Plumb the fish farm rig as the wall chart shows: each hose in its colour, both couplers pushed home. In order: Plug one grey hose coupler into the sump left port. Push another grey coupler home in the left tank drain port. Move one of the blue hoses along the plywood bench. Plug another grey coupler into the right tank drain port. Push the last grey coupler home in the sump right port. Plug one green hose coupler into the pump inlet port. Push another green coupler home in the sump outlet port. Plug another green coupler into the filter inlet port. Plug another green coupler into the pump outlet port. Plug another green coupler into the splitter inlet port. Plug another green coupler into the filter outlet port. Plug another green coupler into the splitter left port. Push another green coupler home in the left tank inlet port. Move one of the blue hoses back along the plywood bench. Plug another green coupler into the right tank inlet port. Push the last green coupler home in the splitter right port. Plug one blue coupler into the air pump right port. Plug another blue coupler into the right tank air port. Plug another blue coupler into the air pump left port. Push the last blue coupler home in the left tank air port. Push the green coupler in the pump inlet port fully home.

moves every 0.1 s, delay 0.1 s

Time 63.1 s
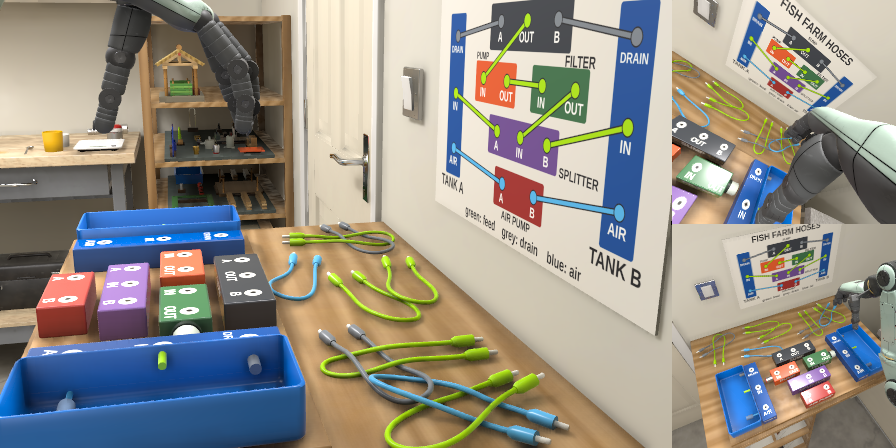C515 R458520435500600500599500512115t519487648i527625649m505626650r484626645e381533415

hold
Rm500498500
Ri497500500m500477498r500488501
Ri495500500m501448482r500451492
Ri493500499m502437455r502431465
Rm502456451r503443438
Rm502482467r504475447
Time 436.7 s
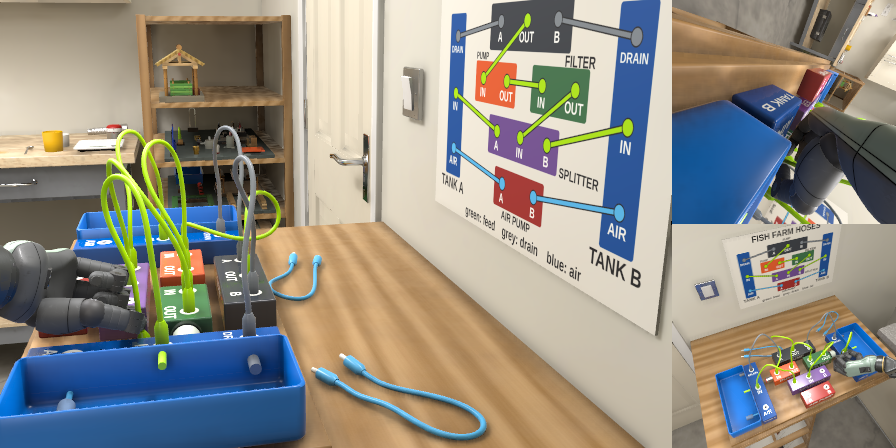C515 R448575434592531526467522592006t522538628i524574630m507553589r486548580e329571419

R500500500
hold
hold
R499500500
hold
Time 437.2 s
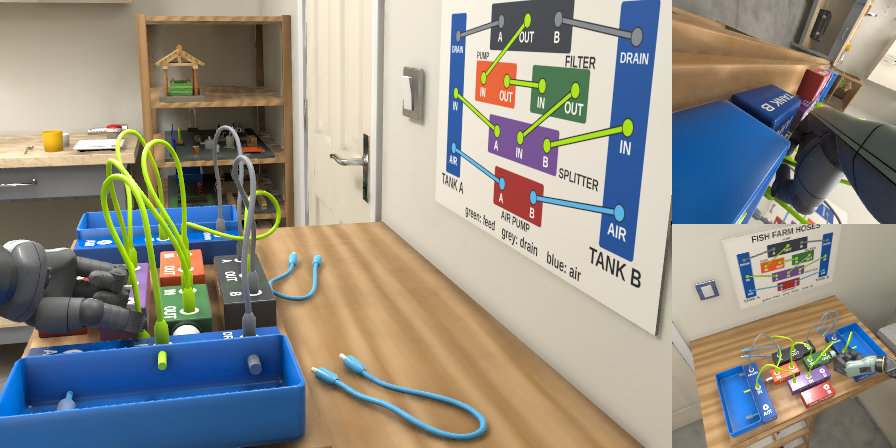C515 R448575434592531526467522592006t522538628i524574630m507553589r486548580e329571419

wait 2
Rt500503500i500497500
Rt500504500i500495500
hold
Rt501503500i501495500
Ri501495500
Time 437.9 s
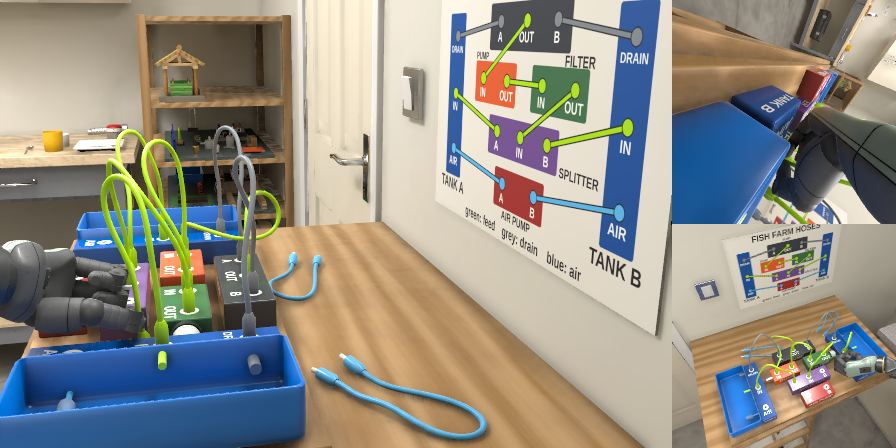C515 R448575434592531526467522592001t522542628i524570631m507553589r486548580e329571419

Rt500503500i500495500
Rt500503500i500495500
Rt500504500i501495499
Rt500504500i501494499
Rt500505500i501497499
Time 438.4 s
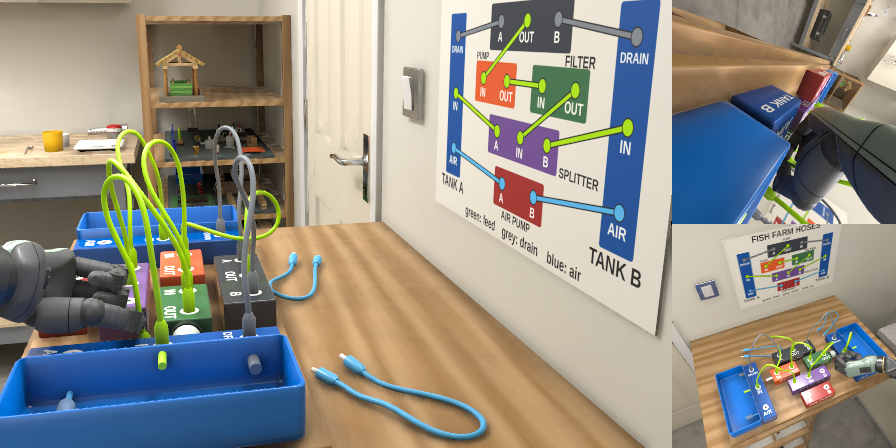C515 R448575434592531526467522592000t522544629i525565632m507553589r486548580e329571419

Rt501510495i502490494m500500499r500500498
Rt503519488i504481487m501500496r500500496
Rt504526482i505475481
Rm500500496r500500496
Rm500500496r500500497
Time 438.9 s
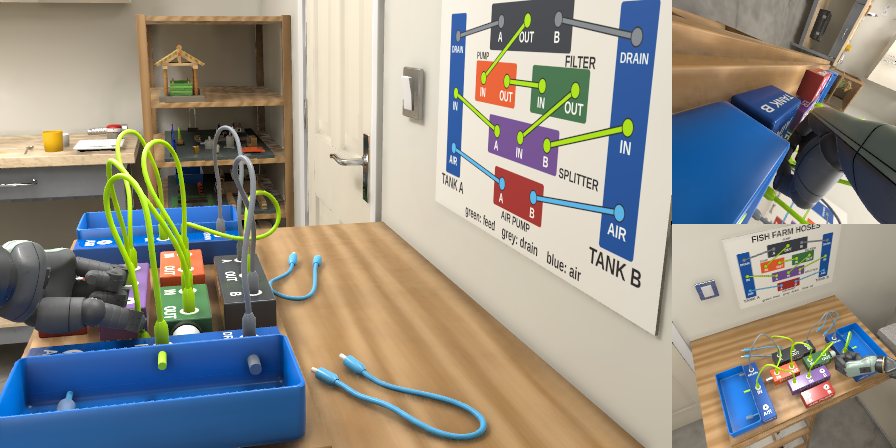C515 R448575434592531526467522592000t522546629i525563631m508553585r486548576e329571419

Rm500500496r500500497
Rm500500496r500501497
Rm500500496r500501497
R500496500r500501497
R500487500m500501497r500501497
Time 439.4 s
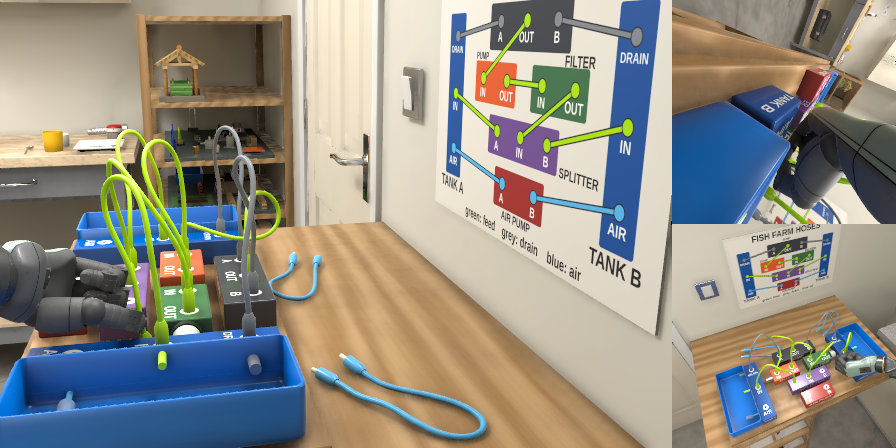C515 R448575434592531526467522592000t522546629i525563632m508553579r486549571e329571419

R500479500
R500474500m500501498r500501498
R497475504501499501500r500502499
R489481513503498502500
R483487524505498503500
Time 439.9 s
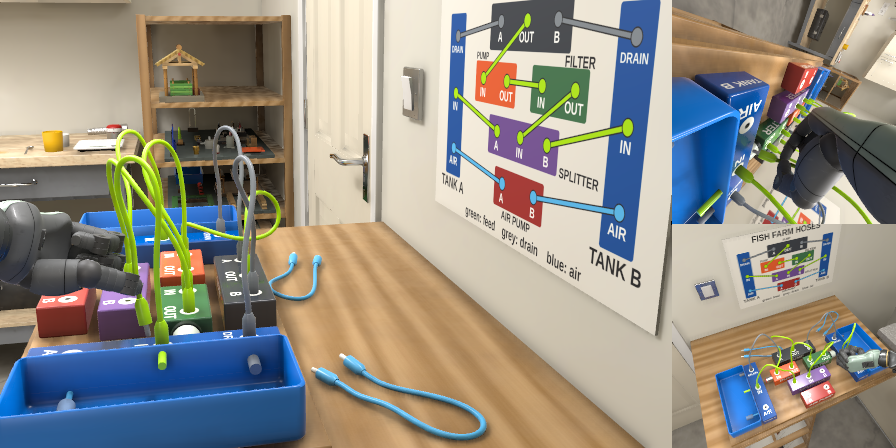C515 R447563436591531527466520592000t522546629i525563632m508554576r486552568e332570418

R480491534505498504500
R482494539505498504500
R488497539505499503500
R494501532505500503500
R497504520504500502500
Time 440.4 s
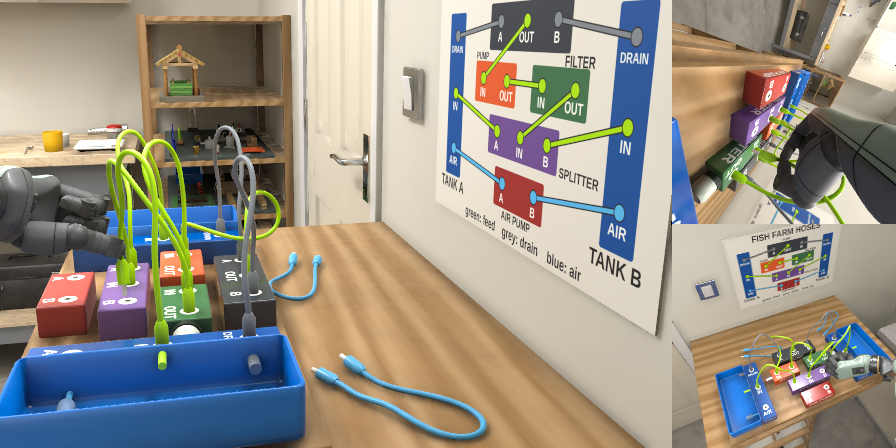C515 R438560455588535531463509593000t522546629i525563632m508554576r486552568e324571422

R499505510
R499503503501499500500
hold
R500500500
hold
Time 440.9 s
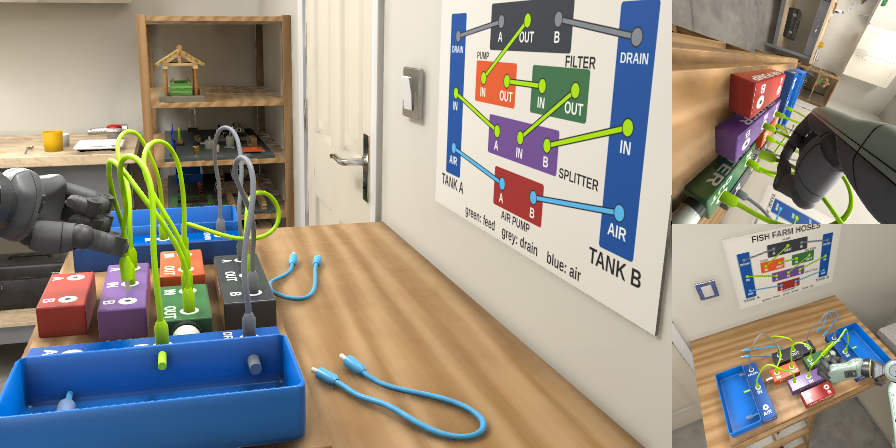C515 R437561459588536533463506593000t522546629i525563632m508554576r486552568e323571422

hold
hold
R501499500
hold
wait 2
R500501500502501501500
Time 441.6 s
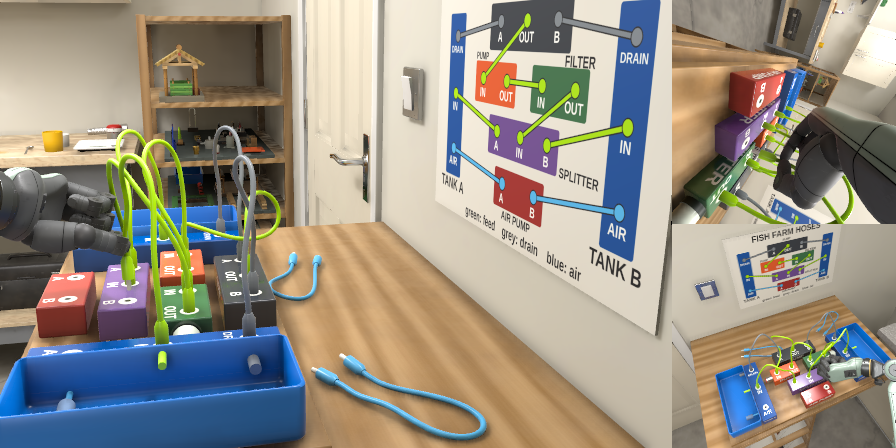C515 R438561459588535533463506593000t522546629i525563632m508554576r486552568e324571422

R500502500503502502500
R500503500503502502500
R499504500504502502500
R499503500504502503500
R500503500503501502500
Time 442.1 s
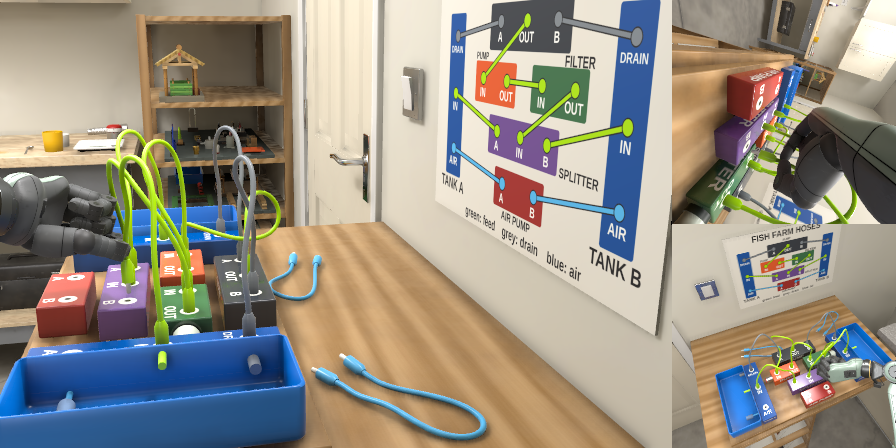C515 R437563459587537532466499594000t522546629i525563632m508554576r486552568e322571422

R500502500502501501500
hold
hold
R499503499
R499507499
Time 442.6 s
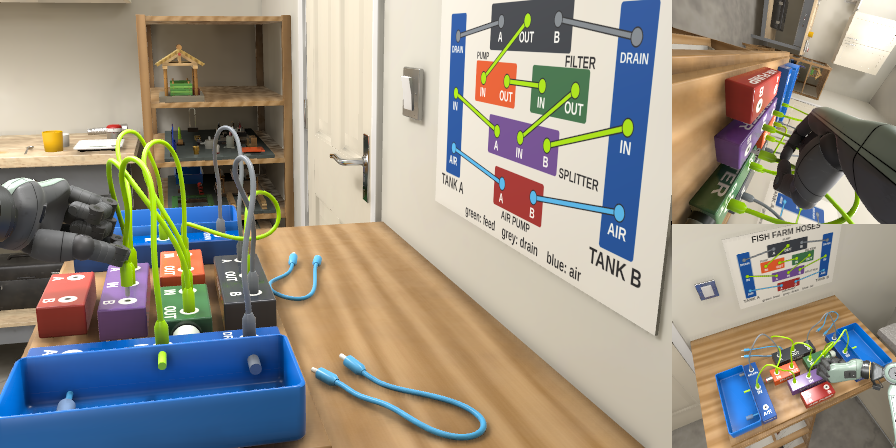C515 R437563459587537532467496594000t522546629i525563632m508554576r486552568e321571422

R500509500
R500510500
R500512500
R500514500500499501500
R500514500
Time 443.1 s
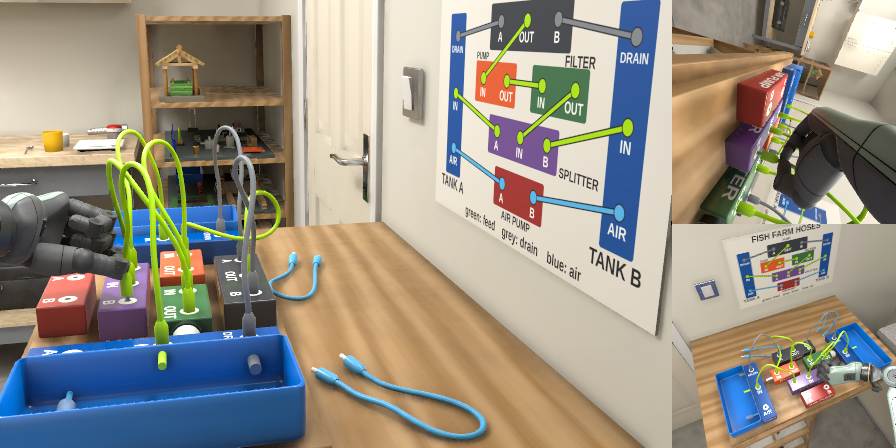C515 R437568459587537532467496594000t522546629i525563632m508554576r486552568e319571422

R500516500
hold
hold
R501504500
R501498500
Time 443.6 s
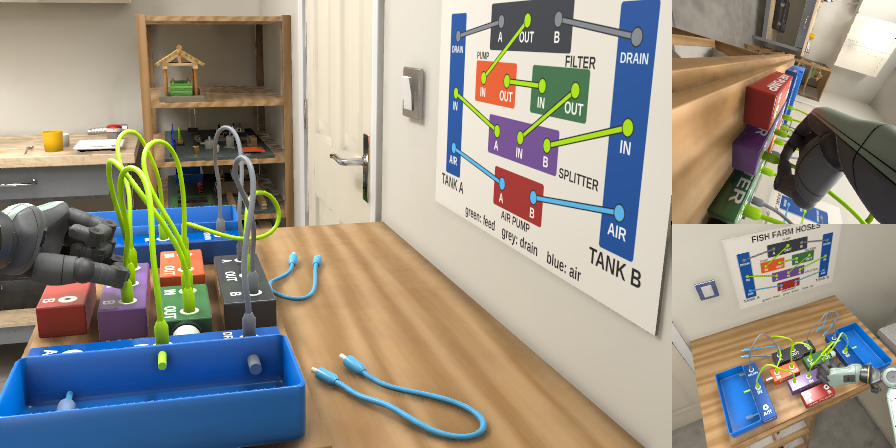C515 R437570459587537533466496594000t522546629i525564632m508554576r486552568e319571422

R501498500
hold
hold
hold
hold
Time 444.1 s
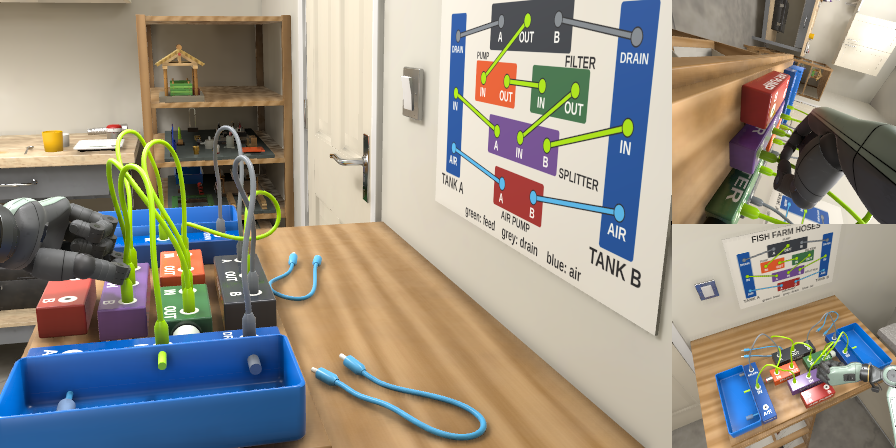C515 R437569459587538533466495594000t522546629i525564632m508554576r486552568e319571422

hold
Rt504523485i505479484m500500501r500499501
Rt502512492i502490491m500499506r500498505
R500501500t501498497i500505497m500501509r500499507
Rt501493500i499511500m500499510r500497509
Rt500492501i498511501r500498507
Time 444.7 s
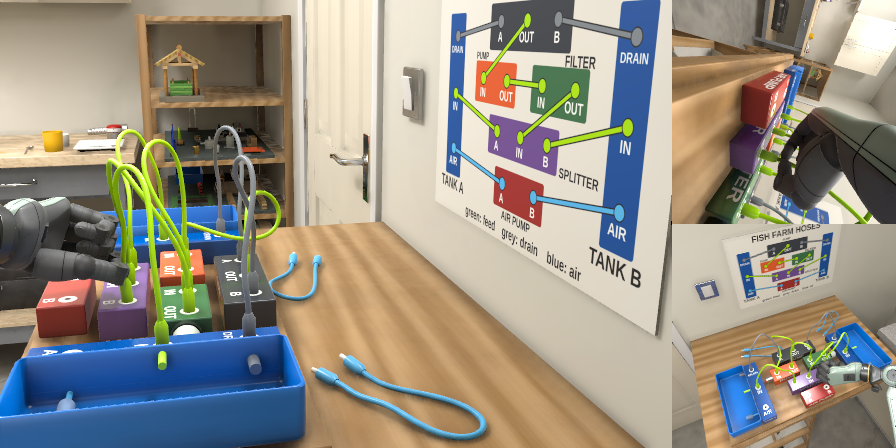C515 R437569459587538533466495594000t522543628i525569629m508554585r486550575e319571422

R499500500t500494501i499507501m500499505
Rt500498500i500501500r500500502
hold
hold
R500500499
R498499499
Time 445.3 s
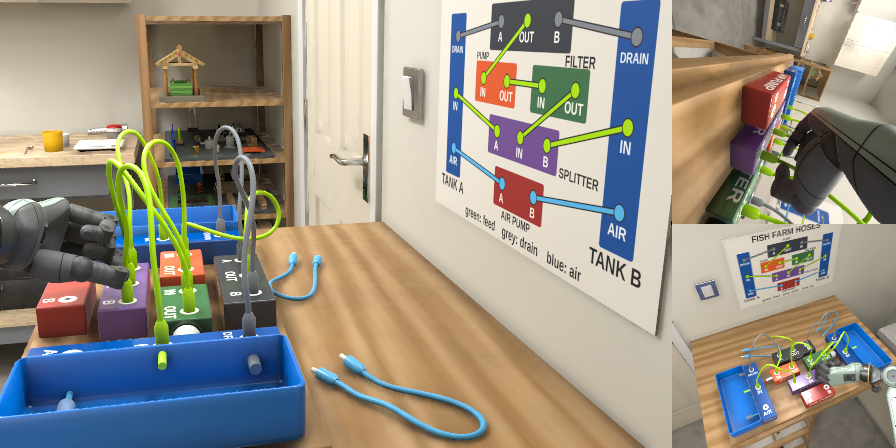C515 R437569459587538533466495594006t522538629i524574630m508553590r486548580e319571422

R494499498
R490497496
R486494494
R486492491502502503500
R490490487504504509500
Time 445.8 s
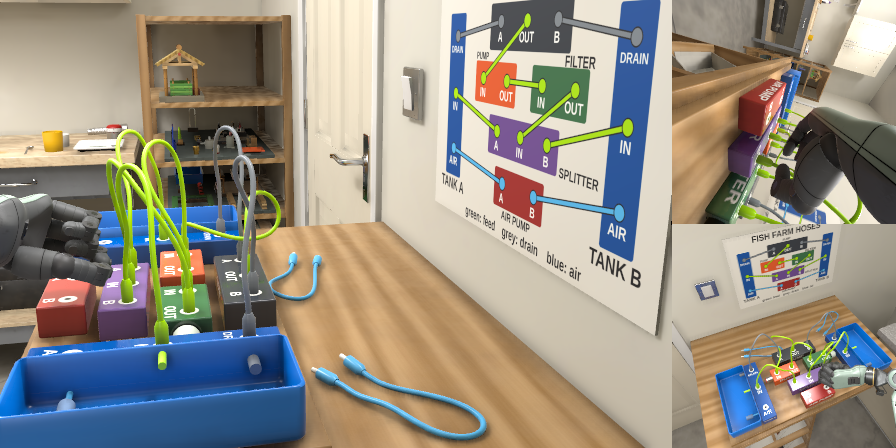C515 R431566456586539532468494594006t522538629i524574630m508553590r486548580e315571423

R500488477505506514500
R512486463506508517500
R520485454507510518500
R523486452506510518500
R526486454505509517500
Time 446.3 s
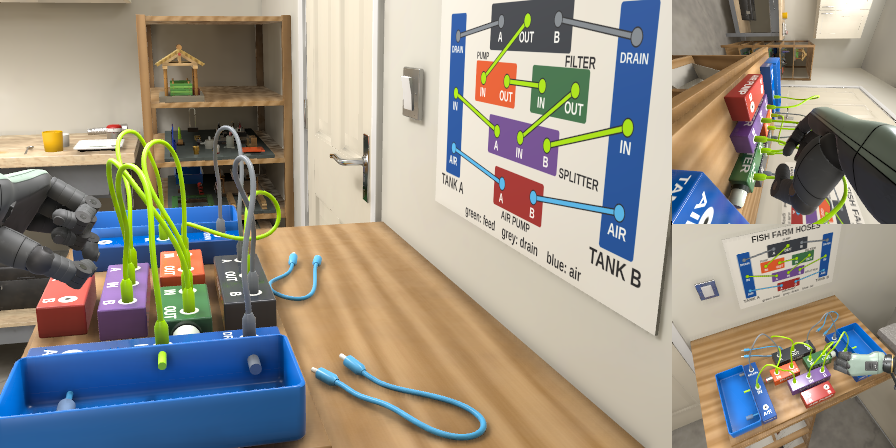C515 R435560438577558526485477596006t522538629i524574630m508553590r486548580e326571420

R529486455505509517500
R534489459504510518500
R541492464503512519500
R548496474502513520500
R553501487501513520500
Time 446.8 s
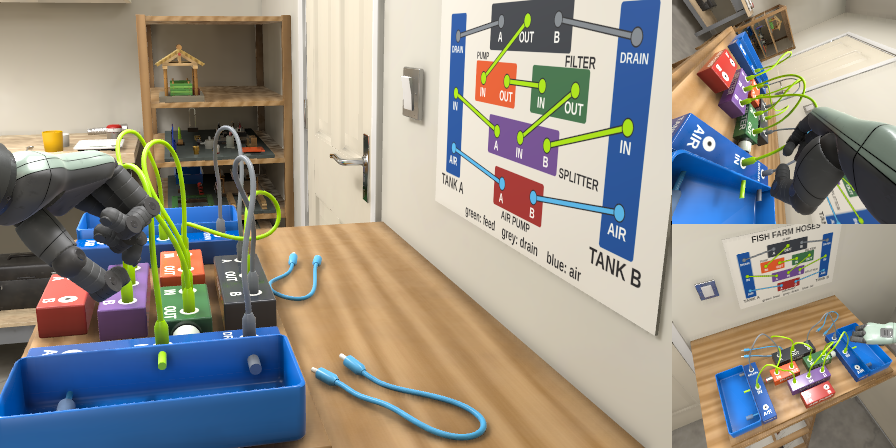C515 R456556414554582519517468593006t522538629i524574630m508553590r486548580e358561404

R555507499500513519500
R554510507498514519500
R551512511498513518500
R546513514498512515500
R542514514498512514500
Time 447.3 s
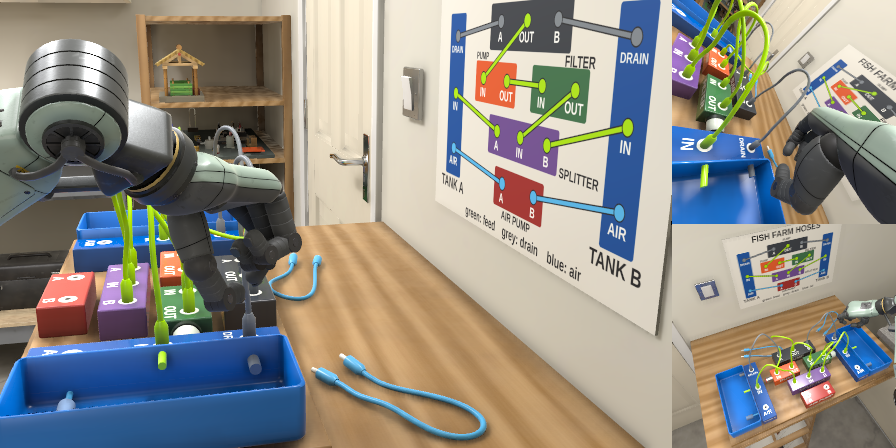C515 R484562417523597509548481586006t522538629i524574630m508553590r486548580e384545404

R535514513498511512500
R530515513498510511500
R528517512498510511500
R523519511498510510500
R516522509498510510500
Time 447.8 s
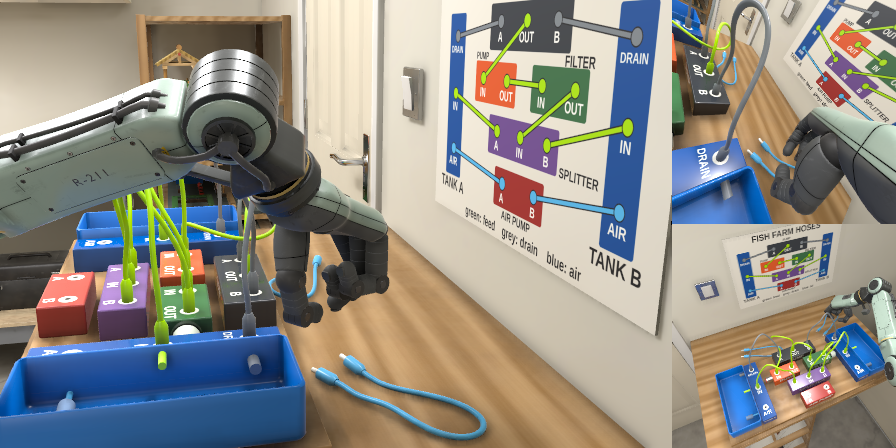C515 R498571422501600504565496576006t522538629i524574630m508553590r486548580e397532408

R513524508499510510500
R509523506499510509500
R503523505499508507500
R500518503499506504500
hold
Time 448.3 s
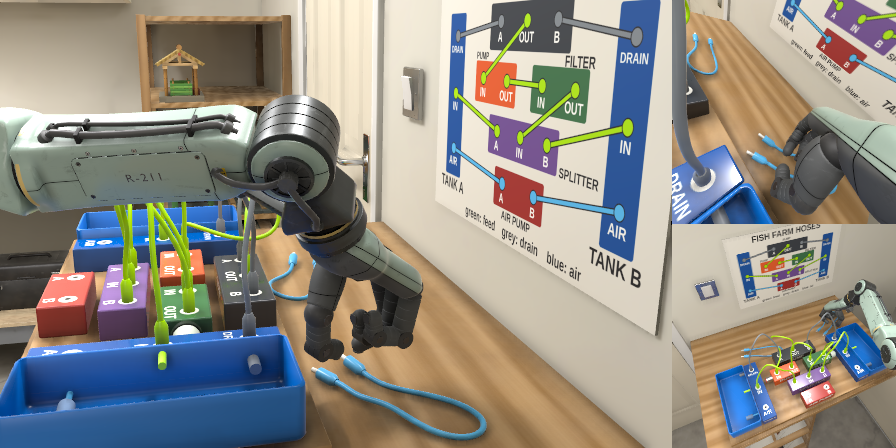C515 R502584425483598504577511563006t522538629i524574630m508553590r486548580e406519411

hold
R500500501500500500500
hold
R500500500
R499504501500499500500
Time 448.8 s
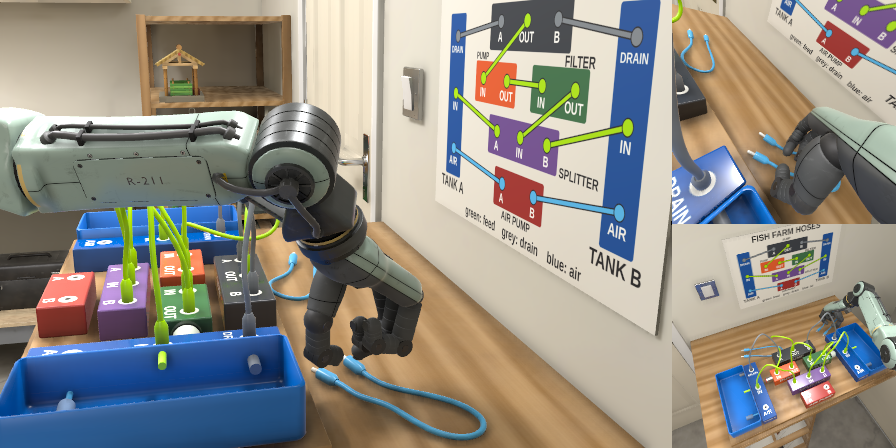C515 R502584425483598504578511562006t522538629i524574630m508553590r486548580e406520411

R498511504501497500500
R499515505501497499500
R499515502500498499500
R499513501500499500500
R500510500
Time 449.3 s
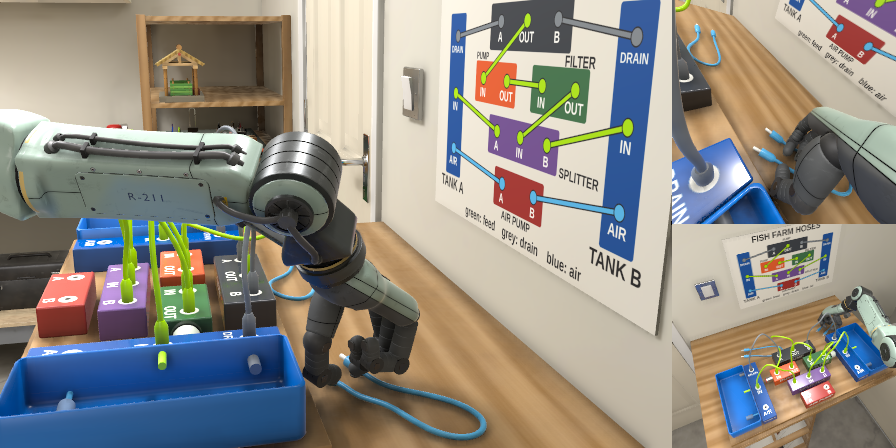C515 R501591427483598504575510565006t522538629i524574630m508553590r486548580e407518411

R500507500
hold
hold
hold
R500501500t500503500i500499500
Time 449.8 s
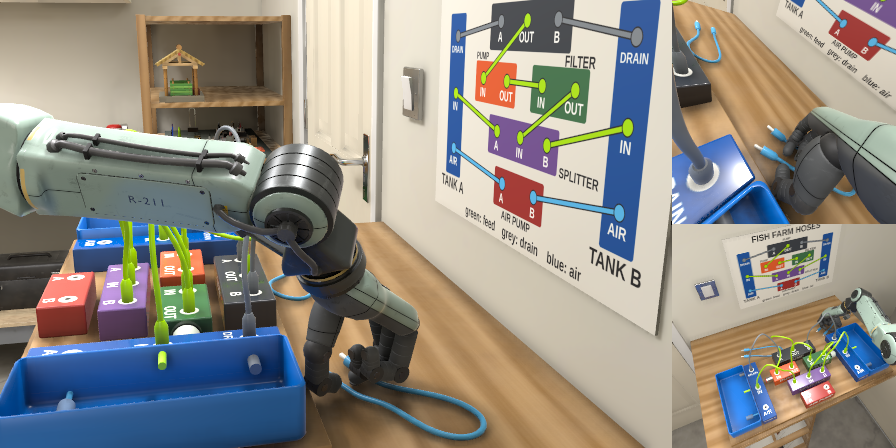C515 R501592427483599504575510565006t522538629i524574630m508553590r486548580e408516411

R500500500t500506500i500495500
hold
Ri501495500
Rt500502500i501495500
Rt500503500i501495500
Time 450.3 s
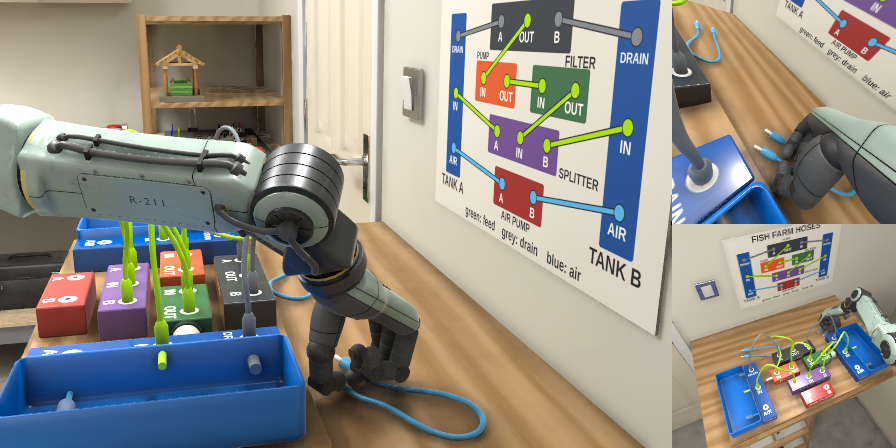C515 R501592427483599504575510565000t522544629i525568631m508553590r486548580e408516411

Rt500503500i500495500
Rt500504500i500495500
Rt500504500i501495499
Rt500505499i501495498
Rt501505497i501495497
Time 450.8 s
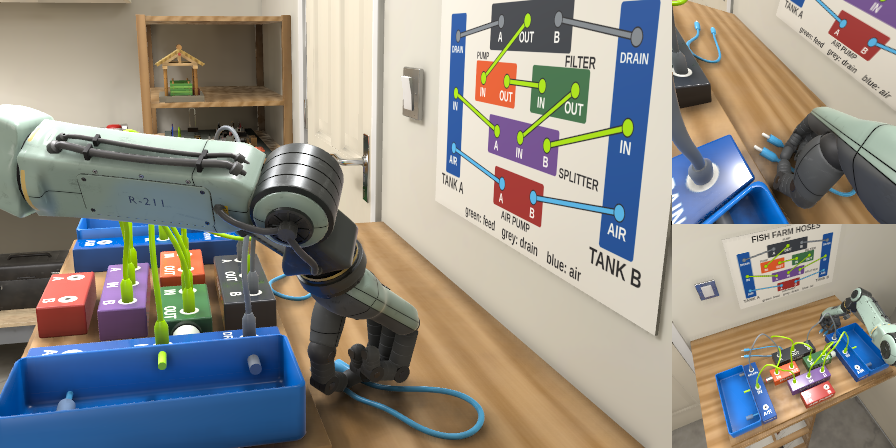C515 R501592427483599504575510565000t522546630i525564632m508553590r486548580e408516411

Rt502515491i503486491m500500497r500500497
R500500500t504523485i505478484m500499496r500500496
Rt505526482i506476481m500500496
Rm500500496r500500497
Rm500500496r500500497
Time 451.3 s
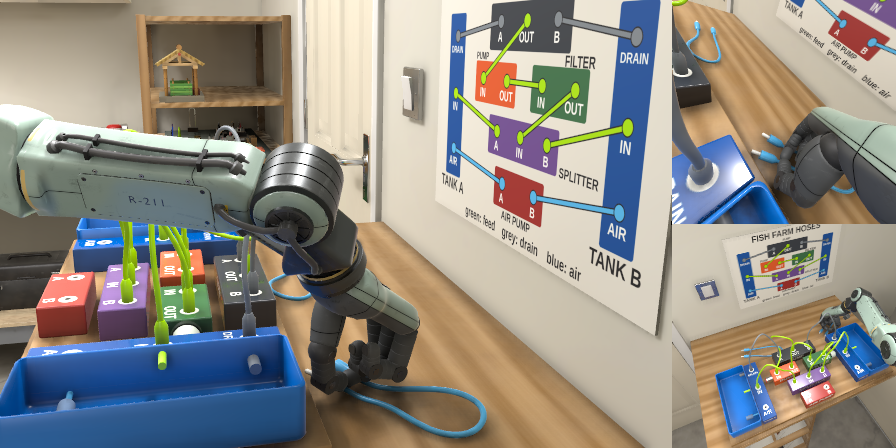C515 R501592427483598504575510565000t522547630i525563632m508553585r486548576e408516411

R500499500m500500496r500500497
R500491500m500500496r500501497
R500481500m500500496r500501497
R500474500500499499500m500500496r500501497
R500471500500497497500r500501497
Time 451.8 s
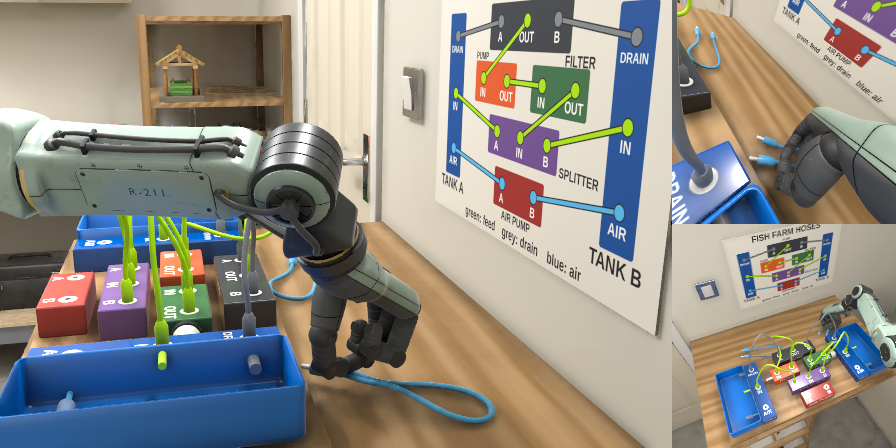C515 R502586427484599504575510565000t522547630i525563632m509553579r486549571e407518411

R501470498501495493500m500501498
R503470496501494490500r500501498
R505470494501493488500r500502499
R506469493501493486500
R506469493500494486500
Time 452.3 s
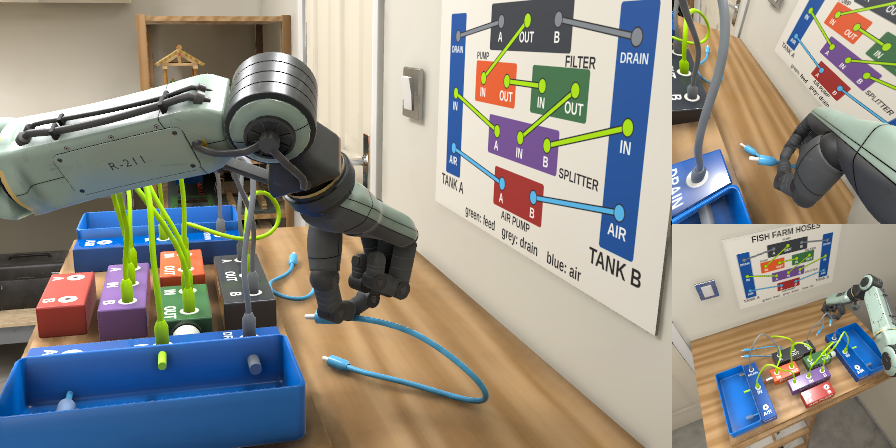C515 R504569425502600504568496573000t522547630i525563632m509554576r486552568e403525410

R505469494500494486500
R505469493500493486500
R505469492500494486500
R505469493501494485500t504524484i505479483
R503471493501494485500
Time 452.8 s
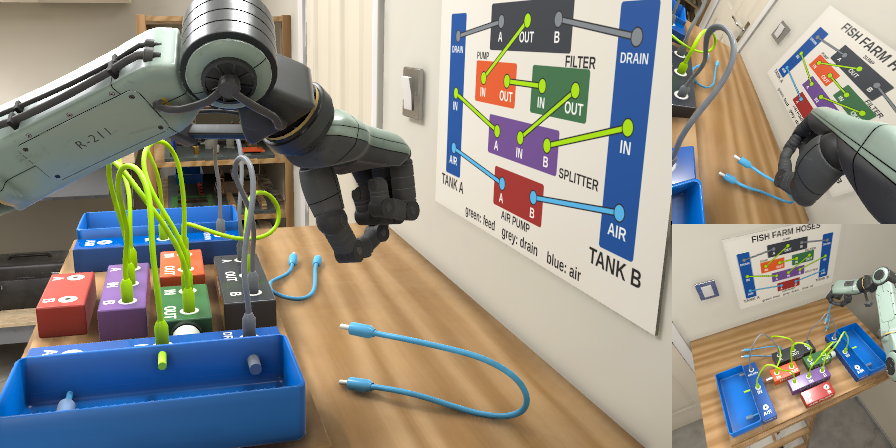C515 R509550421532595506554477581000t523550628i526560630m509554576r486552568e399530406

R501472493500494486500
R498473495499494486500t501508496i501494497m500500501r500499501
R492475495499494486500i501494496m500499503r500498503
R485477495498493487500t502513492i502490493m500499504r500498504
R479479494497492487500t503516490i503486491m500500501r500500501
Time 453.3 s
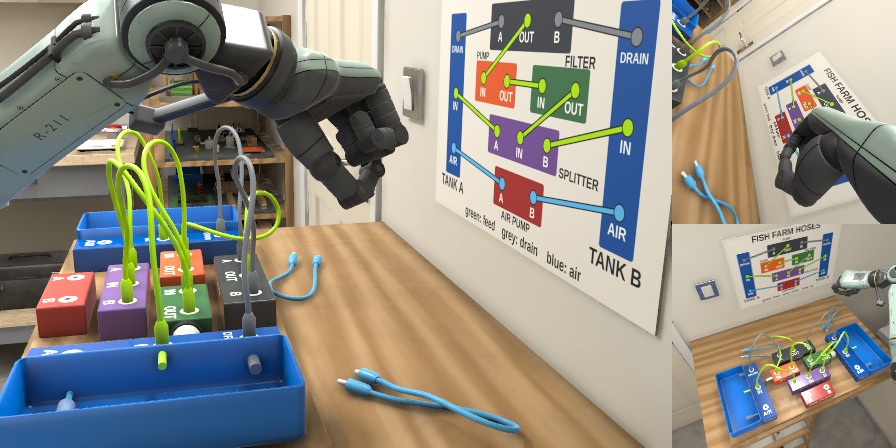C515 R506534418555583509536466587000t521549629i525562630m509553579r486550571e394534403

R475481492496492487500t503514491i503488492m500500497r500501497
R472483490495492488500t502509493i502492494r500501497
R471484489495492488500t502506495i502495496m500500497r500501497
R469484488495492488500t501504497i501497498m500501497r500501497
R468485489495491488500t501499500i499502501m500501497
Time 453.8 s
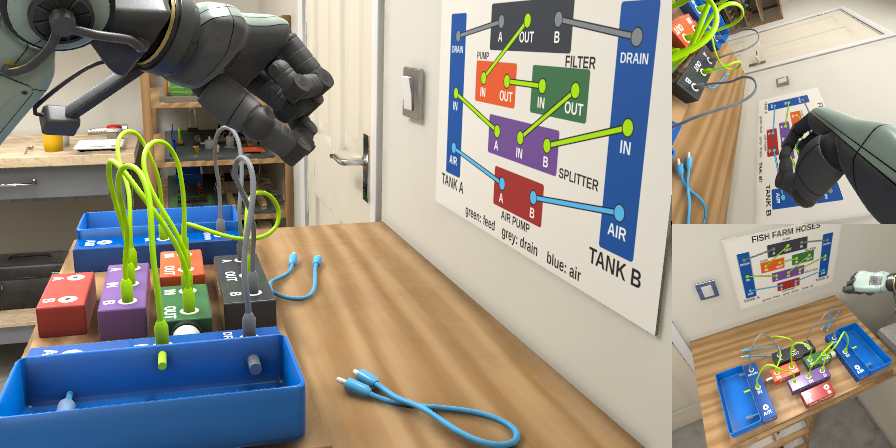C515 R491523412573567512514469594000t521549628i527562629m509553575r486552567e385543398

R467486490495491488500m500501501r500500501
R467487491496492488500m500500504r500499504
R466487494495492488500t500500499m500499506r500498505
R464488496495491488500t501504497i501496497m500499505r500498505
R463490499495491489500t502514492i502488492r500499503
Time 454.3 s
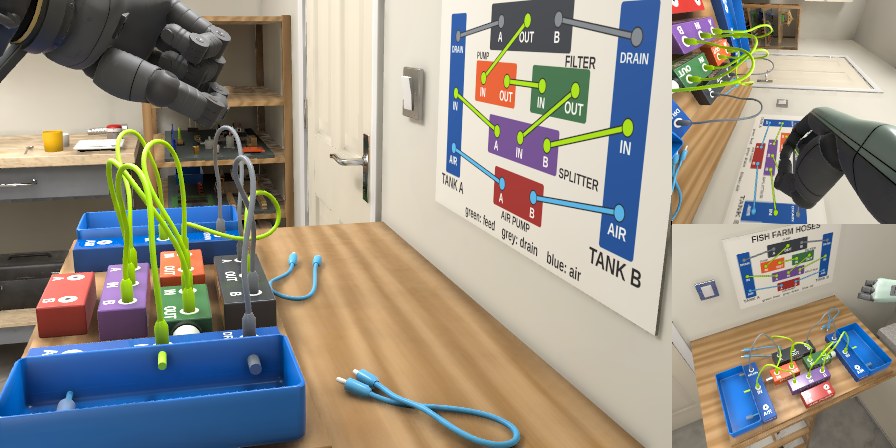C515 R475515409584551518494477597000t522548628i526564630m509553579r486550570e377548395

R463492501495491489500t503516490i503485490m500501499r500501498
R462493504496491489500t503512493i503489493m500500497r500501497
R460495508496490489500t502507496i502494496m500500497r500501497
R459498511495490489500t502503499i502498499m500500497r500501497
R459501515495490489500t501499500i501501500m500500497r500501497
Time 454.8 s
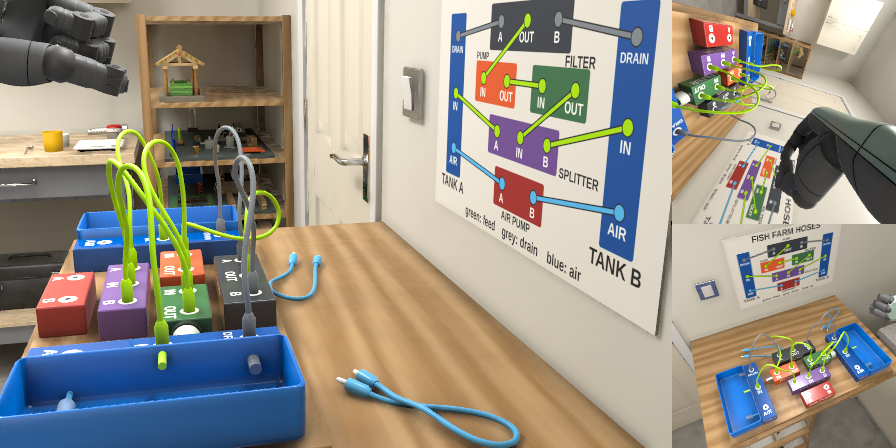C515 R453510411590533529473490596000t521549627i526563629m509553577r486551569e366555394

R460505518496489489500i500501501m500501500r500501500
R463507519496489490500m500500503r500499503
R473508515497490492500t501504498i501496498m499499505r500498505
R485509509497491493500t502513493i502488492
R494512504498494496500t504521486i504481485m500500501r500500501
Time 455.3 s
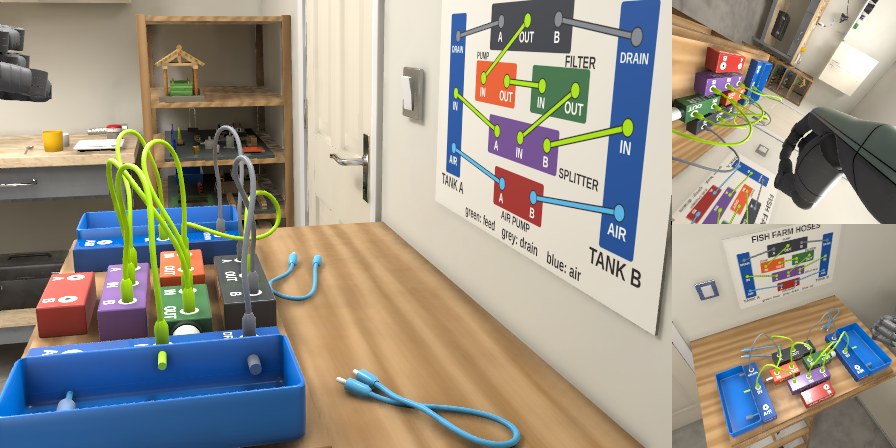C515 R433513421588517544455506589000t522549626i525562629m508553580r486550571e352563399

R499514501t503516489i504485489m500500497r500501497
R500510501t503511493i504490493
Rt502507496i503494496m500500497r500501497
R500500500t501502498i502498498m500501497r500501497
Rt500497500i501503501m500501497r500501497
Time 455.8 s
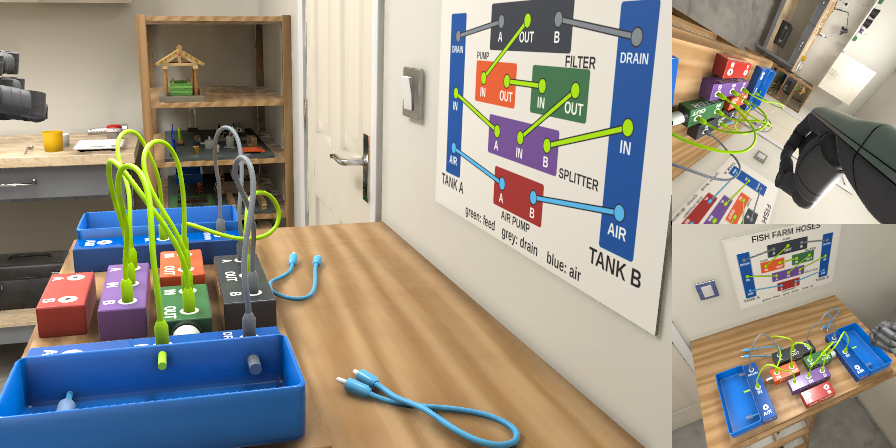C515 R433517422587516546453506588000t522550626i528563628m508553576r486552567e350564401

Rt499496501i498504502m500501498r500501499
Rm500500502r500499503
R503502500501501502500t500498501m500500504
R509505500502503507500t500495502i499505501m500499507r500498506
R517508499503507512500t500491502i498509501m500501509r500500508
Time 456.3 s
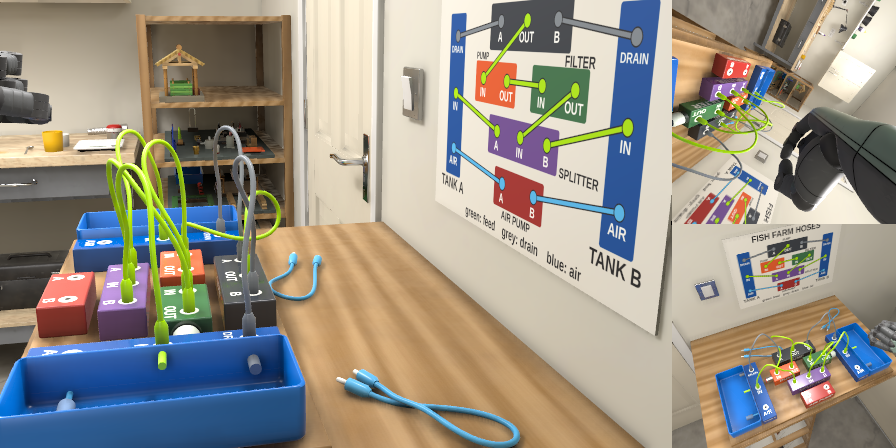C515 R435518421587520544454503589000t521545627i526568630m508553579r486551570e351563401

R524512499504510517500t500491501i498509500m500500507r500499507
R528515499505511520500t501495501i499505500m500500507r500499506
R531516498506512521500t501499500m500499505r500498504
R531516498506512522500
R531516498506513522500i500499500
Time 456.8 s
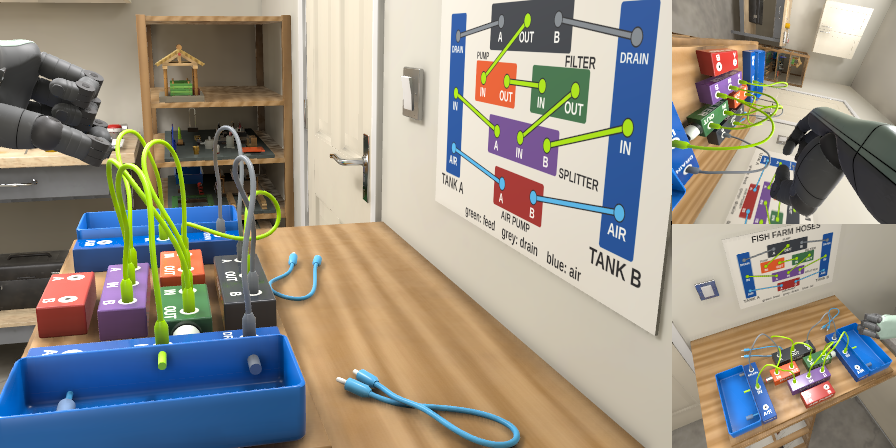C515 R451528420582549530477480595008t522537628i524576631m508553589r486548579e358561401

R532516498506513521500t500501500
R531516499506513521500
R531516499505513522500
R532516499505513522500t500501500i499499500
R532516499505514521500
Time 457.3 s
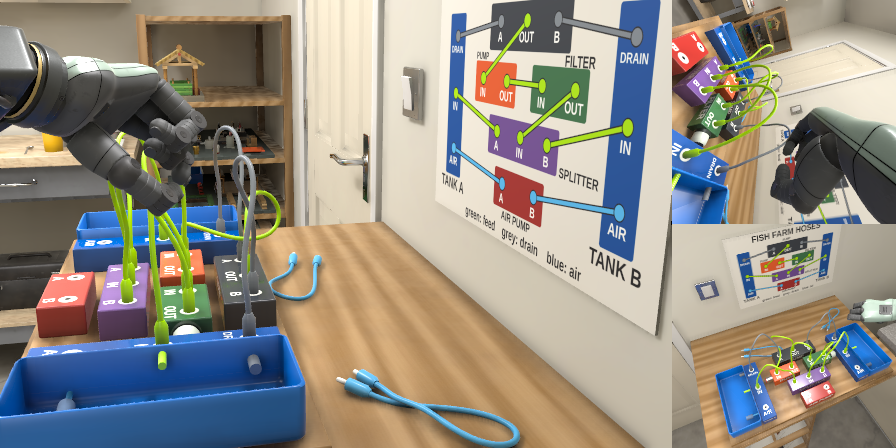C515 R468538419560577520512467594007t522538628i524575631m508553590r486548580e371554402

R532516498505514521500
R531516498505514521500
R531517499505514521500
R531517499505514520500
R531517498504515520500
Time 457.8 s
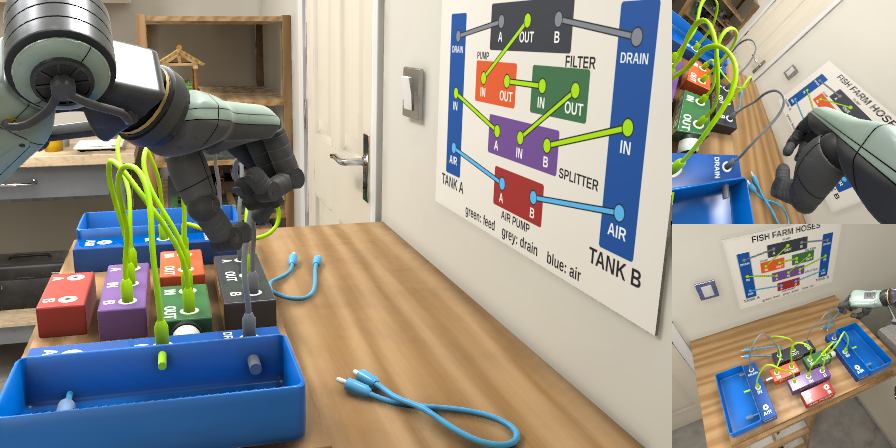C515 R484548418529594517548470582006t522538628i524575631m508553590r486548580e385544402

R530516498504515520500
R528516499504514519500
R525515499504513518500
R523514499503513516500
R520513499502512514500
